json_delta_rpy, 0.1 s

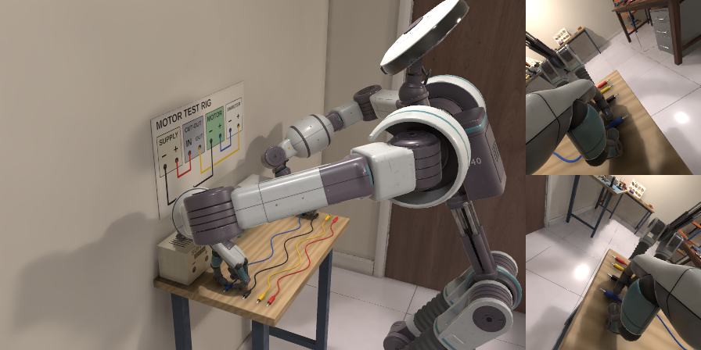R 540 -276 3, -1 0 -100, -100 6 1, 9, tips 25 37 133, 26 80 136, 8 54 93. L 551 247 -1, -1 0 -100, 100 -2 -1, 9, tips 24 -37 133, 26 -79 135, 9 -55 93. Base. Camera -127 1365 931, 42 -82 -40, -89 -45 0

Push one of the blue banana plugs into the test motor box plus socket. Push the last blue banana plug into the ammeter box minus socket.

{"right": {"position": {"x": 0.0, "y": 0.1, "z": -1.6}}}
